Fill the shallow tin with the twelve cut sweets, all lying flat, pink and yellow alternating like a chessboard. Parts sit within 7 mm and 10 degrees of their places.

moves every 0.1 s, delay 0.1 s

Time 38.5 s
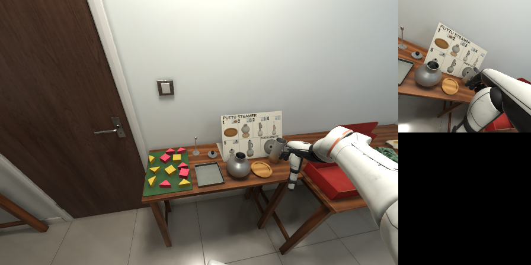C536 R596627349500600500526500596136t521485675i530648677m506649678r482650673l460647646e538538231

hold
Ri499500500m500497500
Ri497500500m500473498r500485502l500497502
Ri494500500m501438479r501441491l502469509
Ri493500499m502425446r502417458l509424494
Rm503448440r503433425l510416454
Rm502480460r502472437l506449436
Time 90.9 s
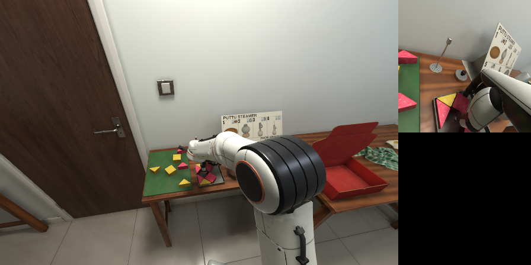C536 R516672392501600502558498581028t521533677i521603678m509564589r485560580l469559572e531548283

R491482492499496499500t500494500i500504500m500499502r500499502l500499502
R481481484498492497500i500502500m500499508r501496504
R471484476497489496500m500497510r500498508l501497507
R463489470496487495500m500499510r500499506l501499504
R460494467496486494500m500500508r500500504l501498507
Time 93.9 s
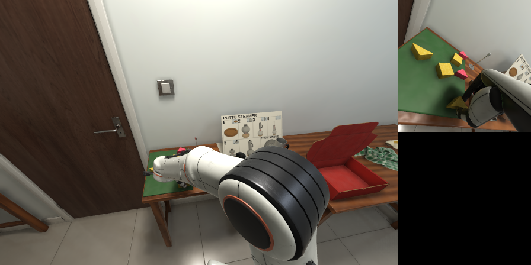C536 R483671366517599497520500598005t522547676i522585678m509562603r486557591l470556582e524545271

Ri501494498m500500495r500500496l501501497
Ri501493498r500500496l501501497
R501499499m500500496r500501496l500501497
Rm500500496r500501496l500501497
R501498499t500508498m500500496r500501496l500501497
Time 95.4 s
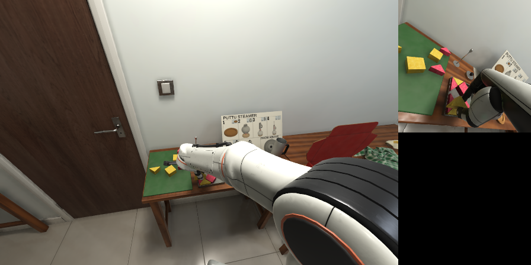C536 R508659369516599496520500598006t521548676i522585678m510564589r486561579l469559572e536539261

R544504504
R538506503
R528507502
R518506501
R509503500
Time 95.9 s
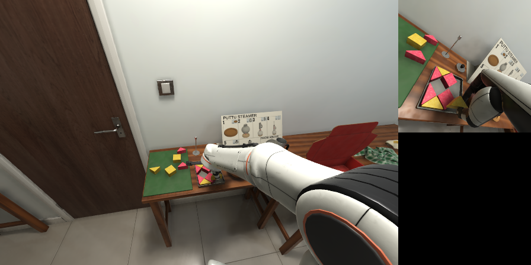C536 R528662371516599496520500598006t521548676i522585678m510564589r486561579l469559572e542538259

R503501500
hold
R500499499
hold
R503499498
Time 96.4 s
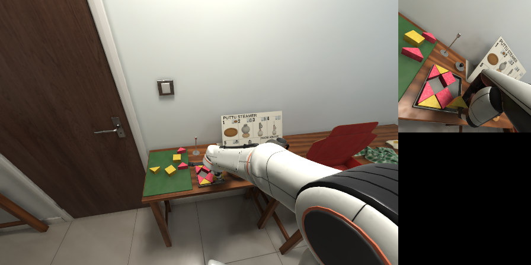C536 R530663371517599497521500598006t521548676i522585678m510564589r486561579l469559572e542538260

R505500498501501500500
R504500498502501501500
R502501498
R502505499
R501510499
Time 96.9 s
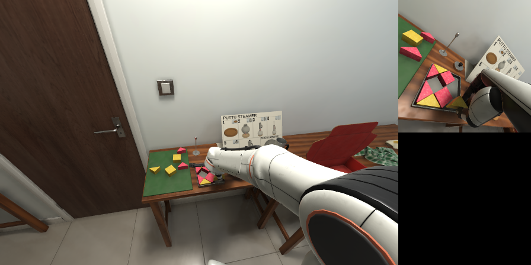C536 R531663371516599498521498598006t521548676i522585678m510564589r486561579l469559572e542538259

R501513499
R501514499
R501513499
R500510498
R500504498
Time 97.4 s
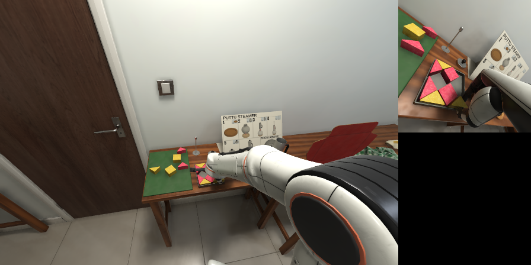C536 R531671371516599498521499598006t521548676i522585678m510564589r486561579l469559572e541539263

hold
hold
R501500500t501507498i501493498
Rt500502500i500498500
R501500499t500499500i500501500
R501499499t500499500i500501500
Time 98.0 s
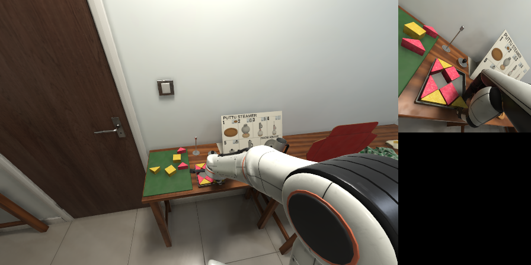C536 R531672371516599498521498598006t521547676i522586678m510564589r486561579l469559572e541539264

R500494499t500498500i500502500
R498488500t500498500i499502500
R487485501t500494500i499506500m500500503r500499502l500499502
R474487503500499500500t500492500i499508500m500497506r500498506l500498505
R462489510500498500500t501493500i500507500m499498510r500498505l501496506
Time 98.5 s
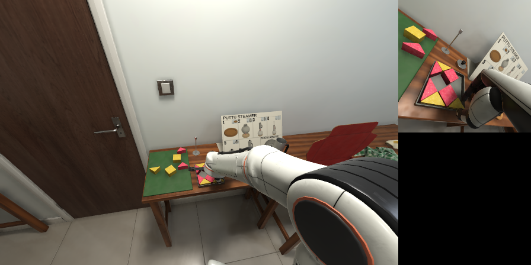C536 R529668371516599498521498598012t521543676i522589678m510564590r486561580l469559572e541539262

R457492518499497500500t500496500i500504500m499500506r500498508l501498507
R456494525499497500500t500498500m499501506r500500505
R458495529500497500500m500500503r500501505l500501504
R460496532500497500500m500500503r500500503l501500502
R462497534500497501500m500500503l501500502
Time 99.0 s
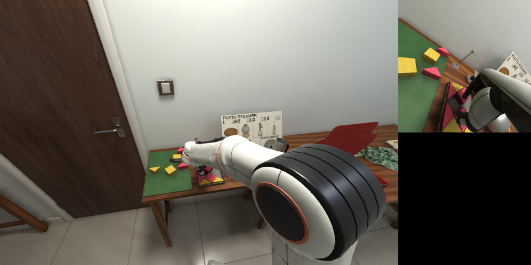C536 R506664382517598498517499599022t521536676i522597678m509562601r486559590l469556582e533543272

R463498536500497501500m500500503r500499502
R465498537501497501500m500500503r500499502l500499502
R467498539501496501500
R469499541501496501500
R472500543
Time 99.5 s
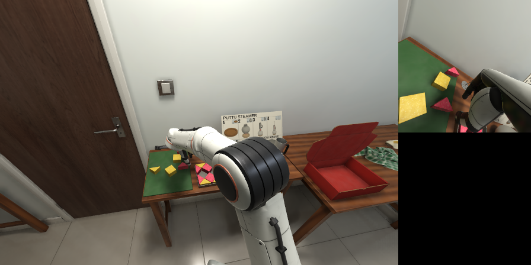C536 R486663402517598497511501599022t521536676i522597678m509562605r486557593l469555585e522554289

R475501543502497500500
R481501542502497500500
R486501539502498501500
R494501531502498501500
R499501522
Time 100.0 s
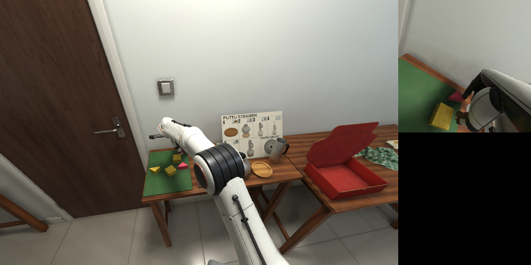C536 R473665424518598498507501600022t521536676i522597678m509562605r486557594l469555585e513572305

R502499511
R502498503
hold
hold
R502504500500499500500t500502500i500497500
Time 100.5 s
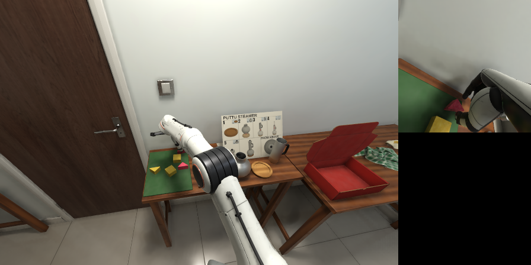C536 R472665431518598499505500600022t521536676i522597678m509562605r486557594l469555585e512577309

R502509500500498500500t500504500i500495500
R502512499t500504500i500495500
R501510499t500504500i500495500
R501505499t500503500i500495500
Rt500503500i500494500
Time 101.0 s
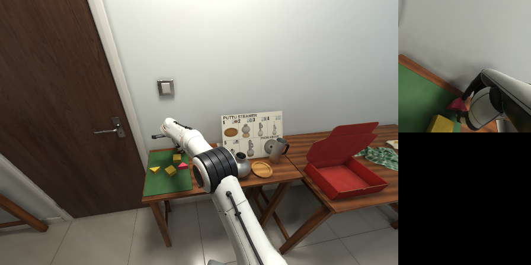C536 R473670431518598499504500600015t521540676i522592678m509562605r486557594l469555585e512578310

Rt500503500i500494500
Rt500504500i501494500
Rt500501500i500498499
Rt500504499i501495498m500500499r500500499l501501499
Rt500508498i501492497m500499495r500500496l501501496
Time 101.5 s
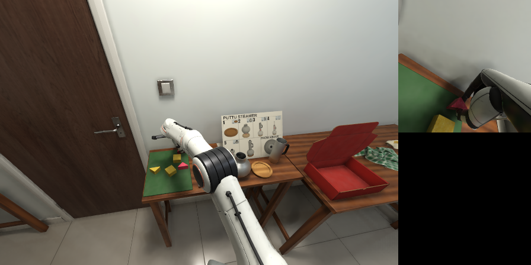C536 R473670431518598499504500600010t522543677i522586679m509562605r486557594l469555585e512578310

Rt501509498i501492498
Rt501509498i501491498m500500495r500500496l501501496
Rt501509498m500500495r500500496l501501496
R500492499t501510497r500500496
R500485498i501491497m500500496r500501496l500501497
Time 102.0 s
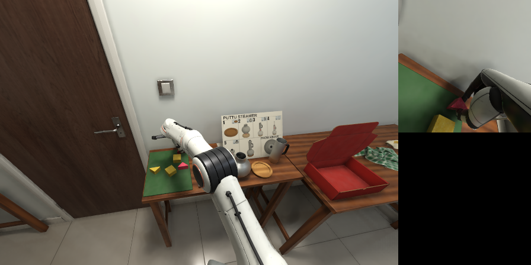C536 R473671431518598499504500600008t521543677i522585678m509562598r486557588l470557579e512578310

R501477497500498501500m500500496r500501496l500501497
R503473493500496500500m500500496r499501496l500501497
R509472485500491500500m500500496r499501496l500501497
R514476477500485500500
R520481473500483500500m500501497r500502498l500501498
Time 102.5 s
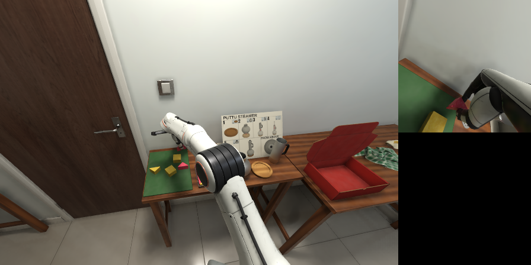C536 R474660428518598501496500600008t522544676i522585678m509562592r486558582l470558574e516570305

R524485471499483501500
R526488470499482501500
R527490472499482501500
R527493473499484501500
R526495475498485501500
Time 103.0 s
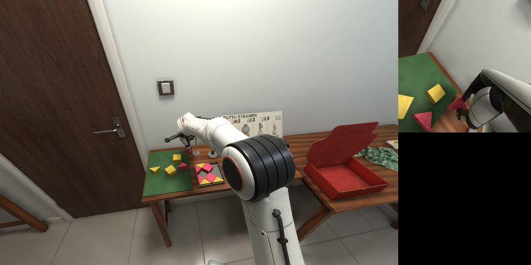C536 R486652413517598508463499593008t522544676i522585678m509563589r486560580l469559572e529552289

R525497476498485500500
R525498478498485500500
R526499477498485501500
R527499478499485501500
R528500478499485501500
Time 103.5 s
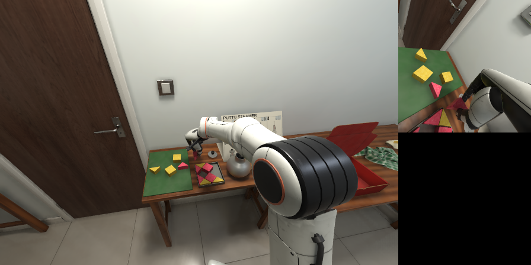C536 R499651401514598511438500578008t522544676i522585678m509563589r486560580l469559572e538545279

R529502477498484500500
R530504476498483500500
R532506476499482501500
R533508477499482501500
R532511479498482500500
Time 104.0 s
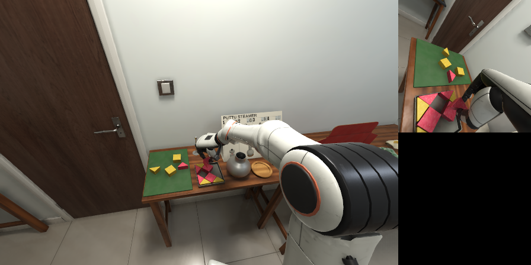C536 R514652389510598516417499555008t522544676i522585678m509563589r486560580l469559572e545542273

R531513481498482500500
R528514484498484500500
R524514488498487500500
R517512493498490500500
R512510496498493500500
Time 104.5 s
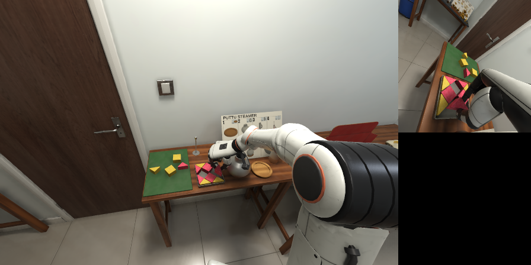C536 R529659380505598518404499527008t522544676i522585678m509563589r486560580l469559572e550543276

R507505497499496500500
hold
R500499499
hold
hold
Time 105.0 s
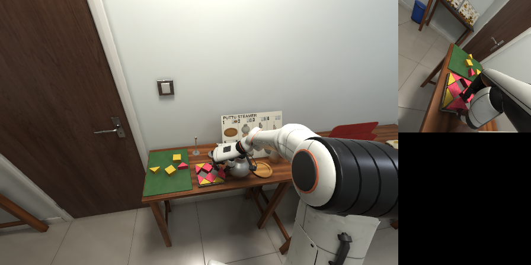C536 R532662379503598517402499520008t522544676i522585678m509563589r486560580l469559572e552544279

hold
R500500500500501500500
R499500502
R499500502
R499501501501501500500
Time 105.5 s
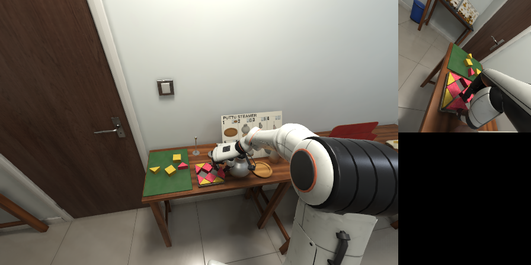C536 R532662380503598517402500521008t522544676i522585678m509563589r486560580l469559572e552545279

R500505499
R501509498
R501513498
R501515498
R502514498
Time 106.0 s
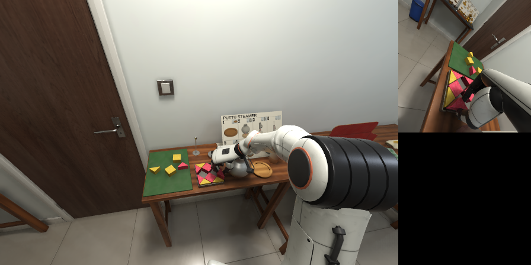C536 R531668380504598517402500522008t522544676i522585678m509563589r486560580l469559572e552546281

R502510497
R501505498
R501501499
R501499499
hold
Rt501507498i501493498m500501500r500501499
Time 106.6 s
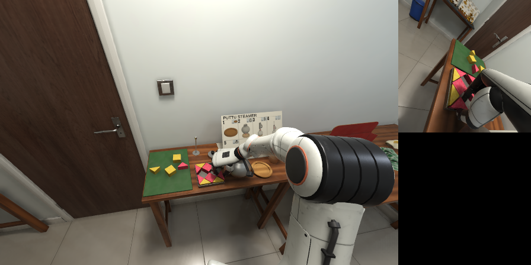C536 R532672380504598518402500522008t522544676i522585678m509563589r486560580l469559572e552547284

R500499499t500502499i500498499r500501500
R500500499t500499500i500501500m500499500r500499500
Rt500499500i500501500m500499500r500499500
R500498499t500498500i500502500
R500492499t500498500i499502500
R498486499t500494500i499507500m500500502r500500502l500499502
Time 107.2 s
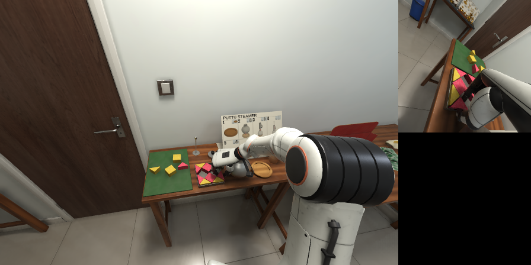C536 R532672380504598518402500522011t521542676i522587678m510563589r486560580l469559572e552547283

R485485501499503501500t500493500i499509500m500497505r500499505
R470487503498507501500t500496501m499499510l501497507
R457489504498510501500i500504500m499500507r500498509l501498504
R449491504498512501500m500500504l501498507
R446493504498512501500m500500503r499499506l501499506
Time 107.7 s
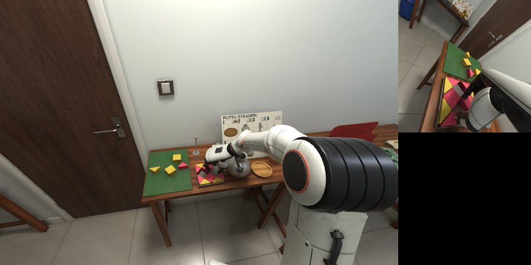C536 R520665381504599515405499531022t521535677i521597678m509561598r486558586l469556578e548545280

R446494504499512502500m500500503
R446495504499512502500m500500503r500500503
R445496504499512503500m500500503l500500501
R445497505499512503500m500500503
R447498505499512503500m500501503
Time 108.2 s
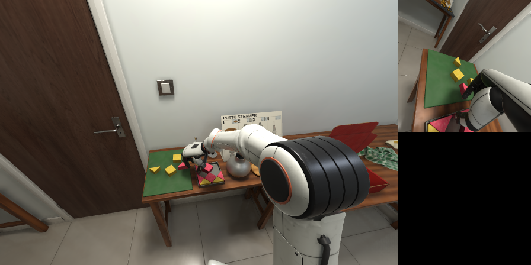C536 R490663384504600508415499552022t521536677i521598678m509560602r486557594l470555584e539545280

R446498505500512503500
R446499504500512503500
R447499504500512503500
R449500504500511503500
R451500504500511503500
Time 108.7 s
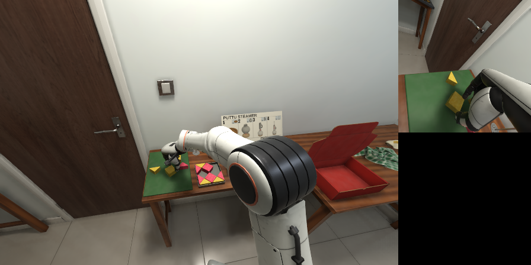C536 R461663387502600504429499570022t521536677i521598678m509561605r486557594l470555584e527549283

R455502503500510503500
R463502502500508503500
R474502502501506502500
R486501501
hold
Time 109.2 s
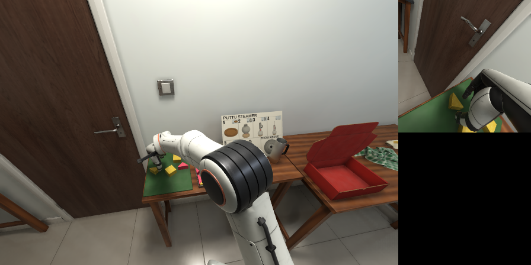C536 R439664389499600502442498581022t521536677i521598678m509561605r486557594l470555584e517555287

hold
hold
R500505499t500503500i500498500
R499512500t500507500i500494500
R499514499
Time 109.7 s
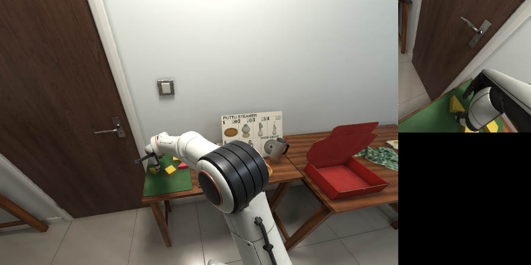C536 R438665389498600503442497582021t521536677i521597678m509561605r486557594l470555584e516555288

R500511499t500506500i500494500
R501505499t500505500i500494500
Rt500505500i500494500
Rt500502500i501494500
Rt500504499i500496499r500500499
